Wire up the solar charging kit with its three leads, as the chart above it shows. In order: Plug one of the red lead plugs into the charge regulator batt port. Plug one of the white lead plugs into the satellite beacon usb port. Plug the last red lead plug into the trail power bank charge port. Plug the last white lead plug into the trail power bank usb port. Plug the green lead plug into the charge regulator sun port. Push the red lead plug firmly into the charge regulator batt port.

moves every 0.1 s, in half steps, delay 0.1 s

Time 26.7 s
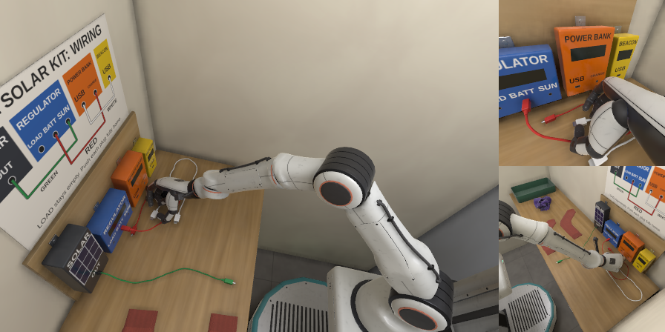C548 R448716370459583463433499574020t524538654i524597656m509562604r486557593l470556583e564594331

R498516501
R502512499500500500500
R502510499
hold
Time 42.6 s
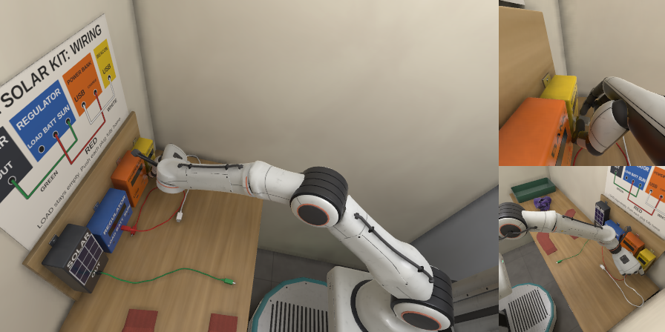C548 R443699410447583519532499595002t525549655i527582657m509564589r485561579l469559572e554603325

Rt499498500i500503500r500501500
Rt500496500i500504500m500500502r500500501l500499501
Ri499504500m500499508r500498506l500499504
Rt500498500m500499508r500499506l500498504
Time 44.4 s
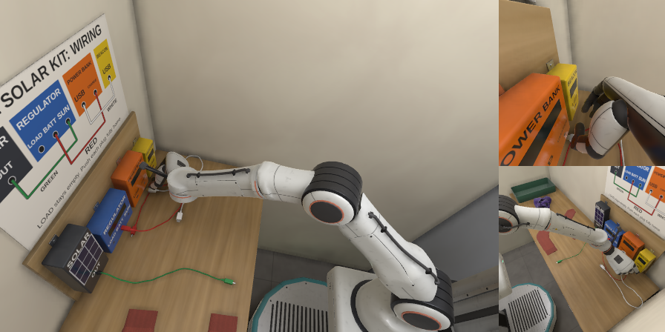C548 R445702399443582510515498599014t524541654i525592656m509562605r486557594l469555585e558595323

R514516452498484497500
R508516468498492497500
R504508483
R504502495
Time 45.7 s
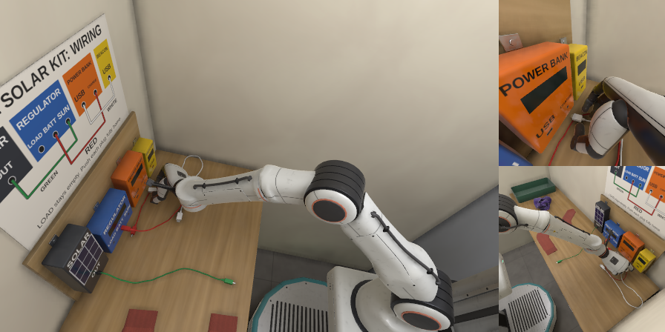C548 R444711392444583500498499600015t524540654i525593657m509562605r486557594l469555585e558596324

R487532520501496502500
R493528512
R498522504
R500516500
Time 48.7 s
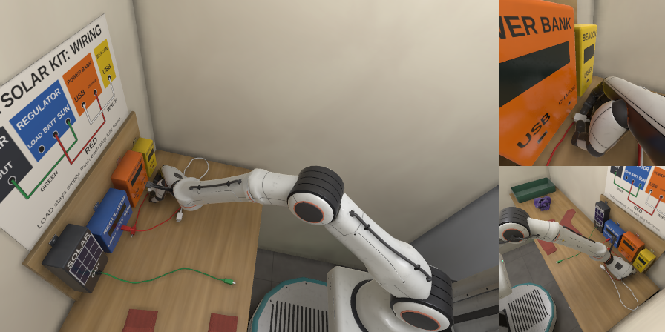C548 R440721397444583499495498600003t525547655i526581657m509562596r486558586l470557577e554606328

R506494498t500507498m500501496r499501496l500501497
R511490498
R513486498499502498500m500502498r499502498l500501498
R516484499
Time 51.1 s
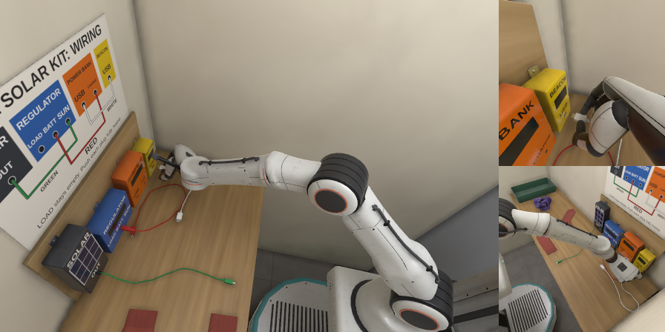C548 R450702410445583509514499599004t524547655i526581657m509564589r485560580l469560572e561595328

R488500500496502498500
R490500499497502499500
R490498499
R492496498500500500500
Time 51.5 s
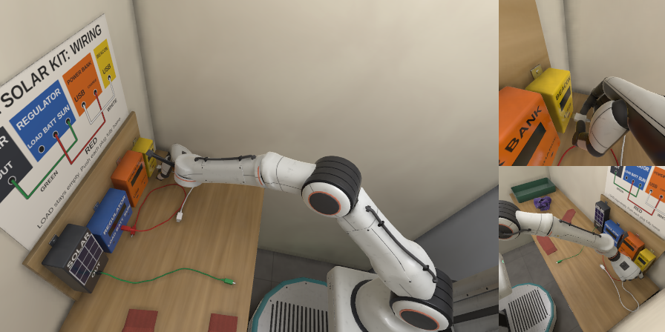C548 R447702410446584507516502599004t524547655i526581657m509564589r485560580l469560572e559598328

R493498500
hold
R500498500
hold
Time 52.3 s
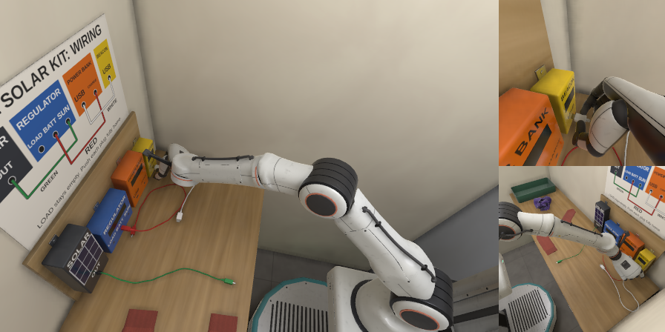C548 R445702410446584507516502599004t524547655i526581657m509564589r485560580l469560572e558600328

R499498498t503519491i504481489r500501500
R497498499500502500500m500500499
R494498499r500500499l500500499
R493496497500502500500
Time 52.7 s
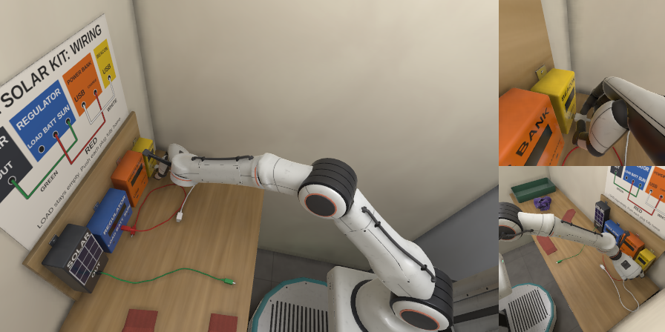C548 R445702410447584508517502599003t523548654i526581657m509564590r486561581l469559573e558600328

R493496497500504500500
R491496497
R489498498500502500500
R489498498
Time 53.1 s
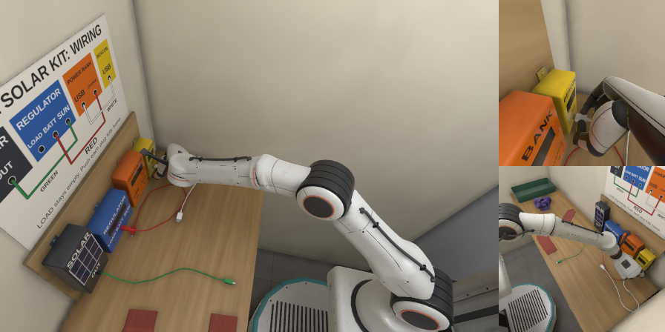C548 R444702410447584509520502598002t522549654i526581657m509564589r486561580l469559572e557601328

hold
hold
R491496497t505519492i504480489r500501499l501501500
R488496496t505520491i504479488
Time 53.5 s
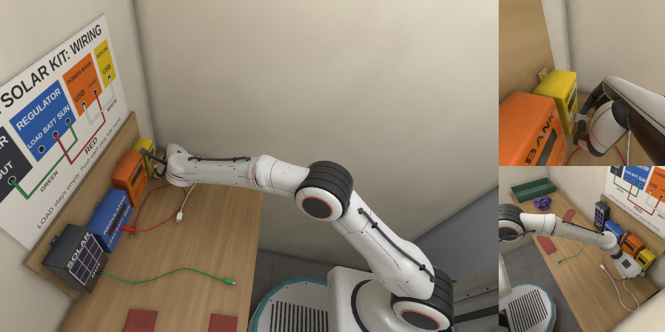C548 R444702410447584509520502598002t522549654i526581657m509564589r486561580l469559572e556602328

R485496495t506520491
R483496496
R485496495
R485496495
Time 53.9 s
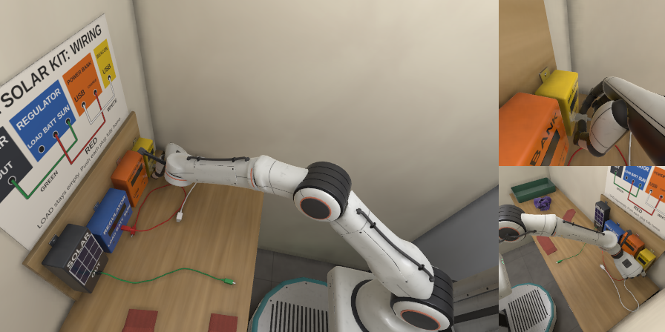C548 R443702411447584509521503598002t522549653i528581657m509564589r486561580l469560572e556603328

hold
R485496495
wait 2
R490496495t505516493i502482490
R492496495t505513495i501485492
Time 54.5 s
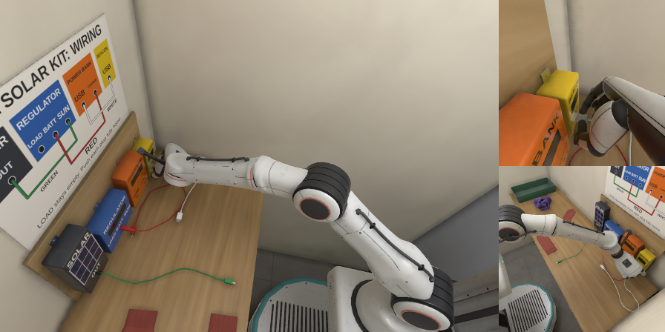C548 R443702411447584509521503598002t521549653i528581657m509564589r486561580l469560572e556603328

R496496498t504511496i498487493
R501496497t504510497i496488494
R505500497t504509498i500489495
R508500497t504509498i502490495
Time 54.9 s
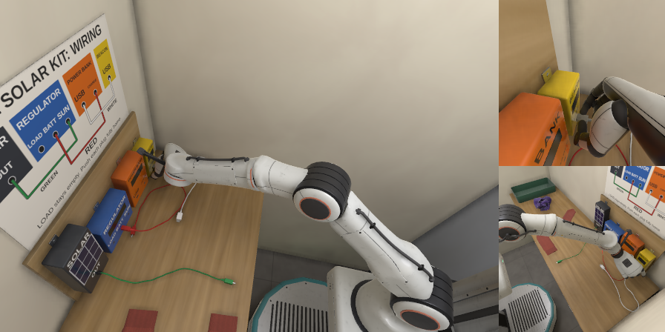C548 R442702410447584509520502598003t521549653i526582657m509564589r486561580l469560572e556603328

Rt504508498
Rt503508497i502491495
hold
hold
Rt501506498i501493497
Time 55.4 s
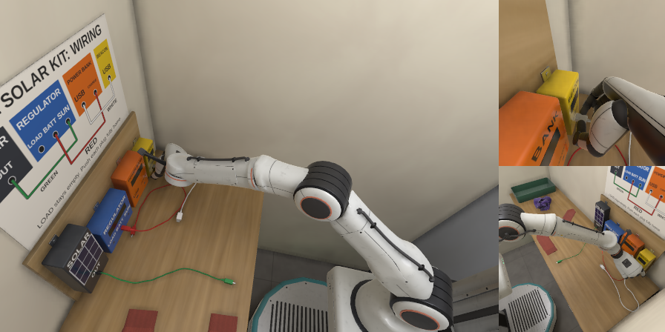C548 R443702410447584509520502598003t523548654i526582658m509564589r486561580l469560572e556602328

Rt500502499i500498499
Rt500499500i500501500
Rt500499500i500501500
Rt500498500i500501500
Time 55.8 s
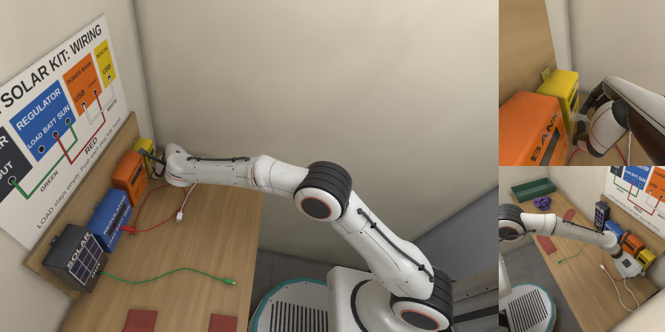C548 R443702410447584509520502598006t523547654i526583658m509564589r486561580l469560572e556602328

Rt500498500i500502500
Rt500495500i499506499m500499502r500499502l500499502
Rt501496500m500499508r500500505
Rt501499500i499503499m500497510r500499506l501497507
Rt501502500m500499510r500499504l501498504
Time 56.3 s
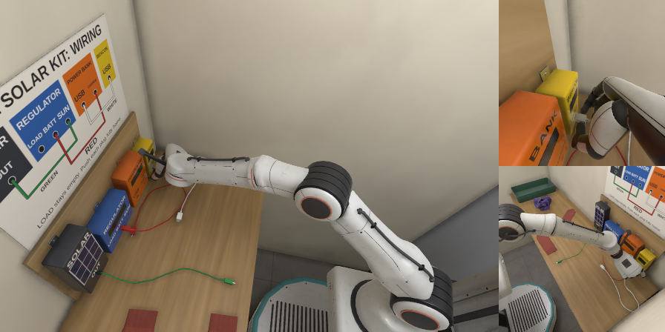C548 R443702410447584509520502598012t523542654i525589657m509563593r486561582l469559574e556602328

R502496499m500500507r500496506l501498507
R506488498m500500503r500497505l501499506
R511480498m500500503r500498505
R514478496r500500503l500500502
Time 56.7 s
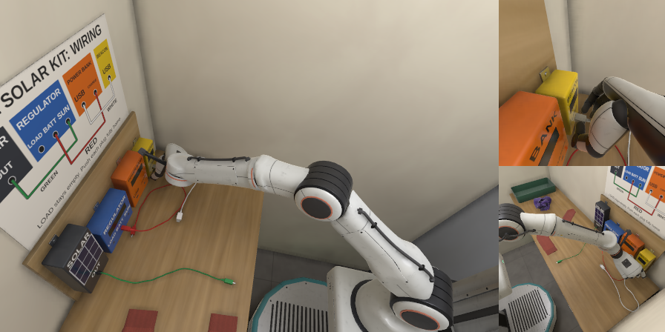C548 R444701410447584509520502598010t524544654i525590657m509561603r486557590l470556582e557601328

R517478496500502500500r500500503l500500501
R522476497499502498500
R532476494t500502501i500497500
R542472487497500499500t500504501i500495500
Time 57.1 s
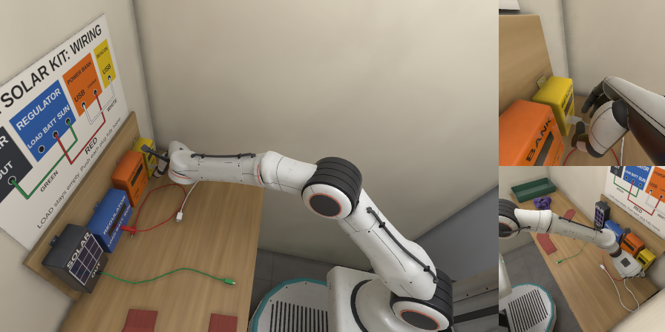C548 R447697410447584509521502598010t524544654i525590657m509561605r486557594l469556584e559597327

R547472477495498503500t500504500i500495500
R527488449492492510500t500504500i501494500
R500508423488488515500i501494500
R481524412492488513500t500503500i501494500
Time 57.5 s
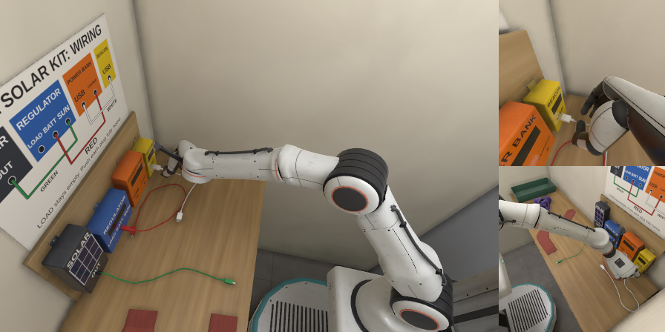C548 R455692404444583505518506598003t524549655i525584657m509561605r486557594l470556584e566586324

R474530412497488507500t500503500i500494500
R469538413506492498500t500504500i500494500
R472540420515496493500t500504499
R474544438515496490500t500505499
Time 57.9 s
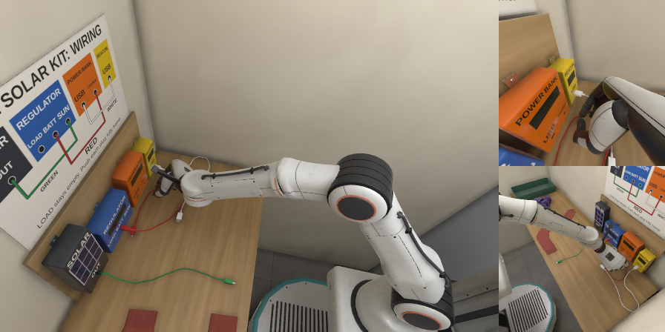C548 R449699384440580500510508599000t524552655i526576658m509561605r486557594l470556584e564586318

R474542457513496491500t500504500
R477538479t500504500i500499499
R483530492t500500499i500498499
R493514500501500502500t501501499i501496498m500501497r500501497l501500498
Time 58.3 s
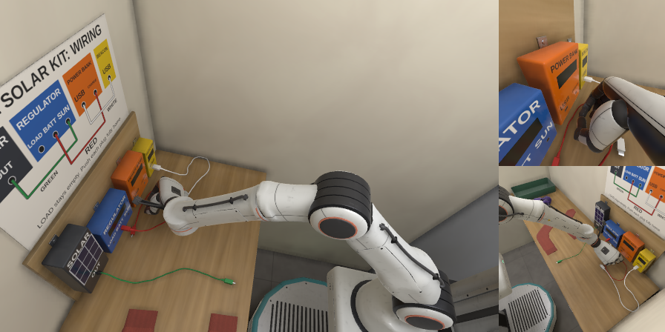C548 R443708375445583506508498600000t524557655i526575658m509561605r486557594l470556584e557593313

R500502500m500500496r500500496l501500496
R502498499500500500500m500500496r500500496
Rt500502499m500500496r500500496l500501497
Rm500500496r499501497l500501498
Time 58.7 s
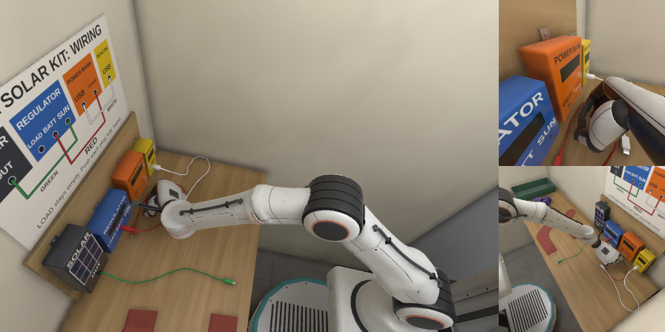C548 R442711374444583506508498600000t525556654i527574657m509562601r486557590l470556581e555595313

R501500502m500500497r499501497l500501498
R496508501r500501498
R487520499r500501499
R484526498t500501499i500498498
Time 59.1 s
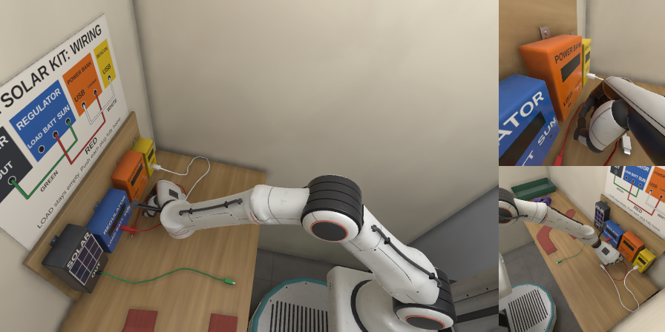C548 R441712375445583506508498600000t524556654i527574657m509562597r486558586l469557578e555596314

R486524497
R489518498501498502500i500499499
R490514499
R484512501500498500500
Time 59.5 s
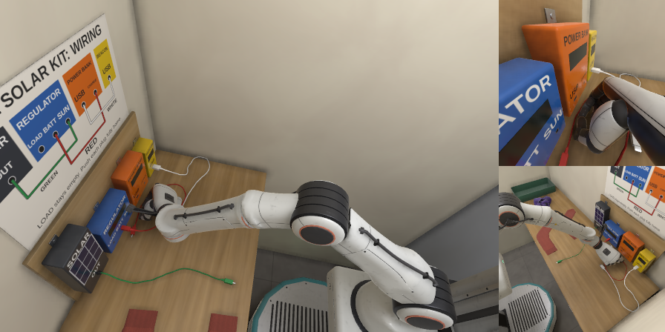C548 R438717374445583506508498600000t524556654i527574656m509562597r486558586l469557578e551601314

R477510501
R475504502
R481502500
R488504500
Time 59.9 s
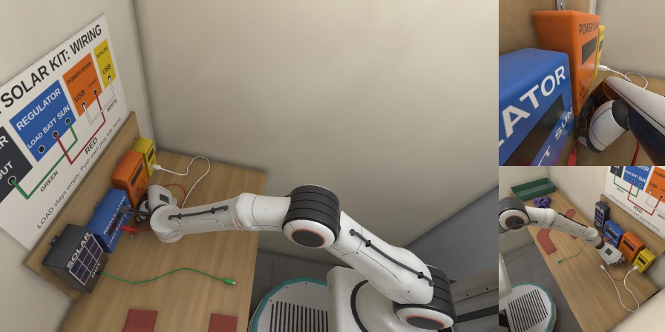C548 R433720375445583505507498600000t524556654i527574657m509562597r486558586l469557578e549606314

R497506499
R504502499i500497499
R511500502t501504499i501495498
R520500506499500498500t501507498i502493497m500501497r500501497l501501498
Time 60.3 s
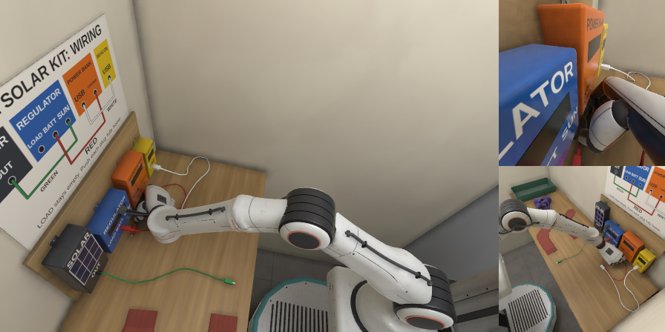C548 R432721375444583506507498600000t524556654i527574657m509562597r486558586l469557578e548608315

R532498508498502494500i501493496m500500496r500501496l501501497
R541498512499504491500m500500496r500501496l500501497
R546498515500504488500m500501496r499501497l500501497
R551500517499504491500r499501497l500501497
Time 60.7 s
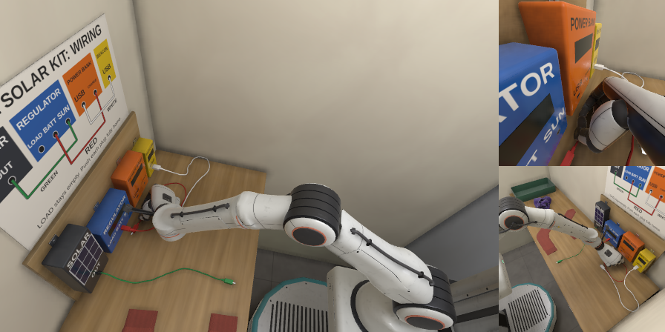C548 R438721376448585506508498600000t525557654i527573657m510562593r486559583l470558575e550604315

R552498518499504496500m500501498r500502498
R551498517501504497500
R545500514499504498500r500501499
R535500510500504500500
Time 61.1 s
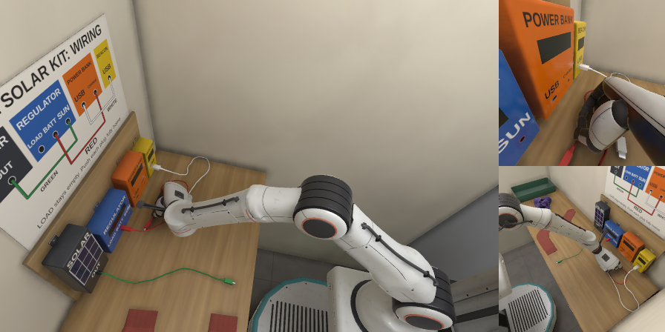C548 R449721380452587507511498599000t525557654i527573657m510564590r486561580l469559572e554599317

R527500509
R515500505m500501499
hold
hold
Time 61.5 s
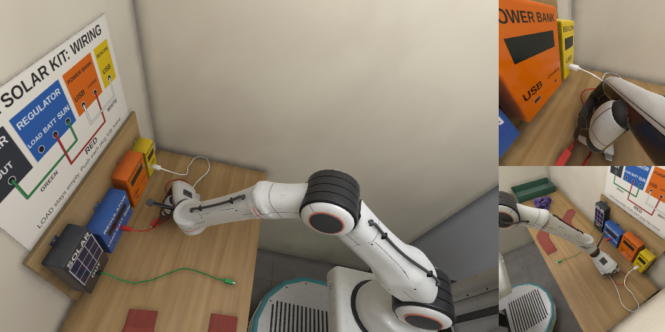C548 R455721382452587508513498599000t525557654i527573657m510564589r486561579l469559572e556596318

hold
Rt500502499i500498498m499500503r500499502l501499502
Rt500496500i499506499m499498509r500499506l501498504
Rt500492501i499511500m500496512r500496510l501497510
R502498499t500492501i499511500m500499511r500497510l500498506
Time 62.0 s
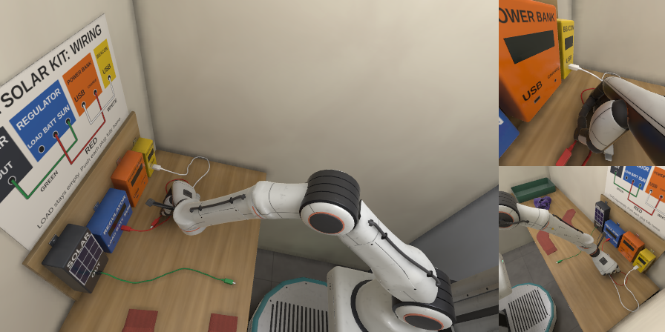C548 R455721382452587508513498599000t525557653i527575656m509563593r486560582l469558574e555596318

Rt499492501i499508501m500500507
Rt499494501i499505501r500500503l500500502
Rm500500502r500500502
R502496499t499496502l501500502
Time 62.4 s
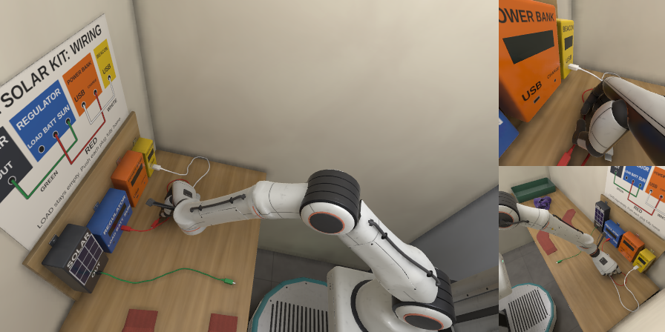C548 R455721382452587508513498599003t525549654i525586656m509562604r486557592l469556581e556596318

R503488501l501500502
R501478502t500502500i500499500
R500472500501500502500t501507498i501496498m500500497r500501497l500500499
R502472499499498503500t501509497i501493497m500499495r500500496l501500496
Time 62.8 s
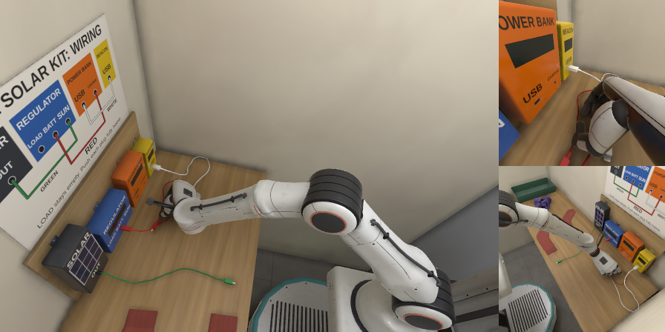C548 R455719382452587508513498599007t524546655i525587657m509562605r486557594l470556584e556595317

R503474501495494503500t500499500i499500500m500500501r500500501l500500501
R504472502492488503500t500498501i500501501m500500503r500500502l500500502
R504476502488478503500t500495501i500503501
R504478502482472505500t500494500i499504500r500500501
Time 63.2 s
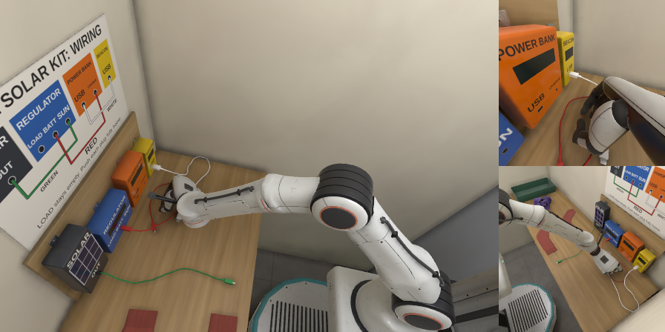C548 R455714382450587503508501600001t525550654i525585656m509561604r486557593l470556584e560591318

R506482501483470506500t500493500i499506500l501500501
R506482498487470509500t500494501i499505501
R508484497488468508500
R507480496492460513500t500499500
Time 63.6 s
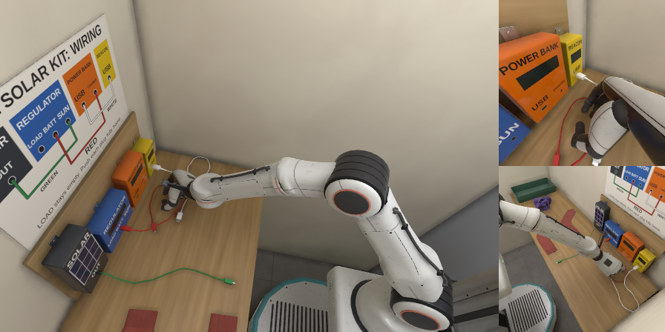C548 R455710381448584483487512598011t525543654i525590656m509561605r486557594l470556585e566586323

R508478490495454515500
R512482482500454514500
R514484477507454515500
R513488472513454513500
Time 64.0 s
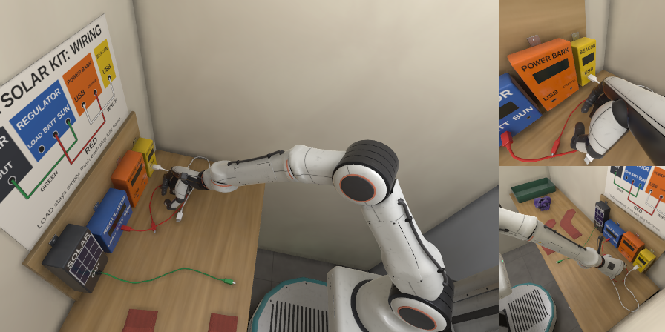C548 R457706378450578464455512588013t525542654i525591657m509561605r486557594l470556585e571585330

R513492468517458508500
R511498466518464502500
R511502466516472499500
R514508470508484497500
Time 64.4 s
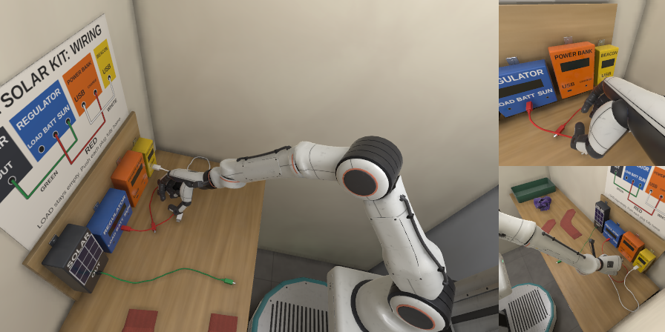C548 R460704371458581459429499571013t525542654i525591657m509561605r486557594l470556585e573585332

R512512475501494497500
R507508486499498498500
hold
hold
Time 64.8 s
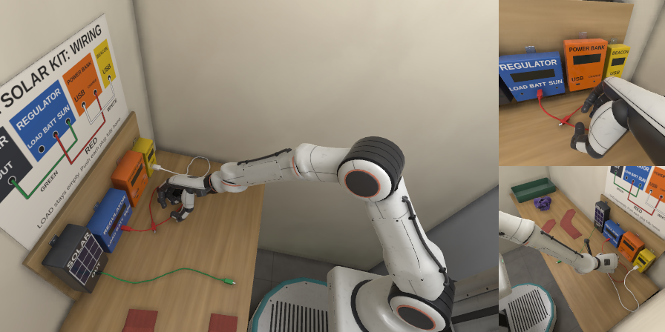C548 R462707366462583459424498565013t525542654i525591657m509561605r486557594l470556585e573584330

R500500500
R494500499t499495500i499506499
R487502499t499491501i499509500
R476504496
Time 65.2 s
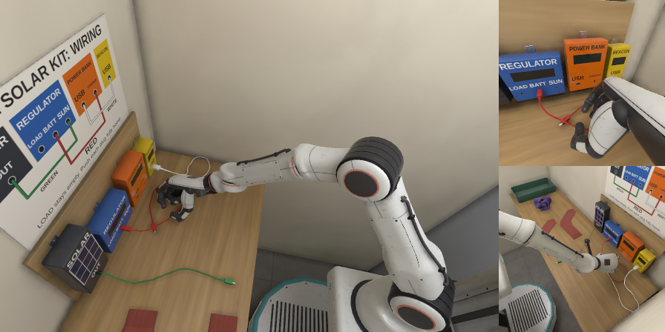C548 R461707366463583459424498565015t524541654i524593657m509561605r486557594l470556585e573584331

R468508495500498500500t500496500
R465514494i500501500
R469518496500498500500
R476522496500496500500
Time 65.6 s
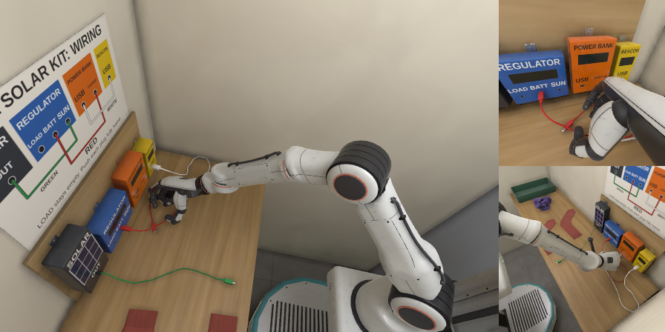C548 R455709365464583458423499564026t524533655i524600657m509561605r486557594l470556585e569589331

R482526495499496503500
R490526495499496503500
R494526494501496502500
R496522493501496502500
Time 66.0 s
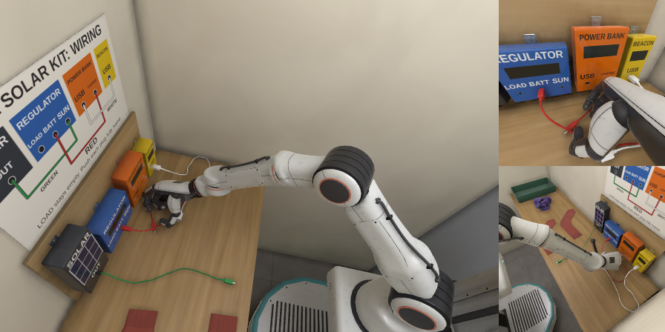C548 R450716364465583456421499561026t524533655i524600657m509561605r486557594l470556585e564595333

R498518489500496500500
R498510487500496500500
R497504485
R498502487
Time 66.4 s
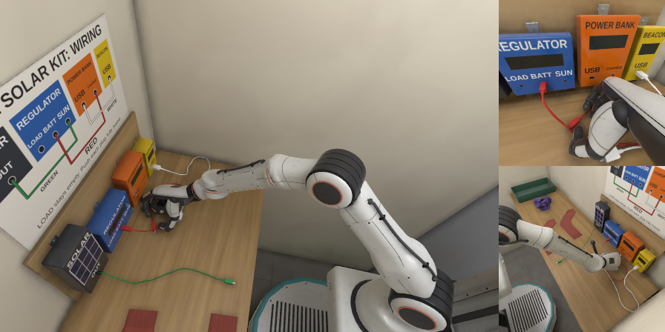C548 R449720362467583455419499559026t524533655i524600657m509561605r486557594l470556585e562598334

R498502489t499499500
R499502491
R501504494500498500500
hold
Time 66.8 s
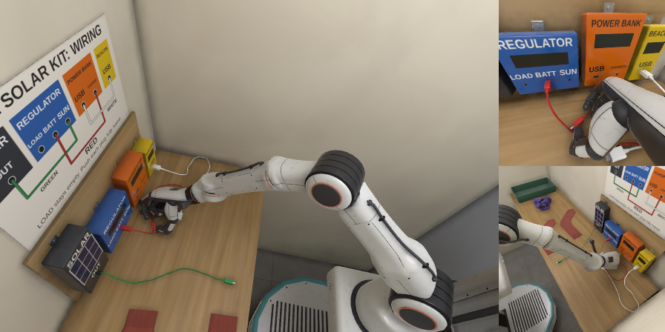C548 R449721360467583455419499559026t523533654i524600657m509561605r486557594l470556585e562598333

hold
hold
Rt500506501i500495500
R501502497t501506501
Ri501495500
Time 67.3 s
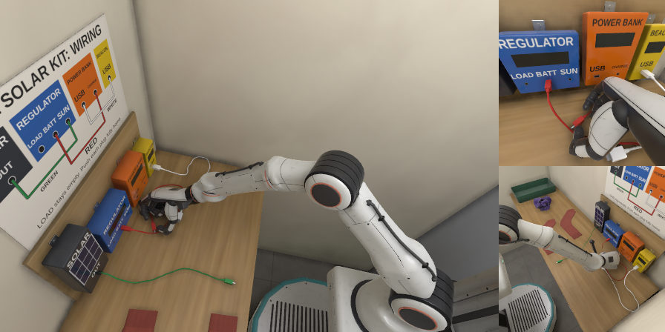C548 R449721360467583455418499558024t524534654i524599657m509561605r486557594l470556585e562598333

R500504500t500503500i501495500
Ri501495500
Rt498498500i500495500
Ri500495500
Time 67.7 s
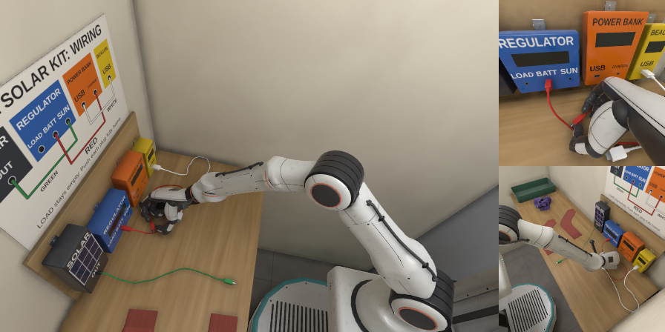C548 R449721360467583455418499558017t525538654i525592657m509561605r486557594l470556585e562599333

Ri500495500
Ri501495500
Rt499499501i501494500
Ri501494500
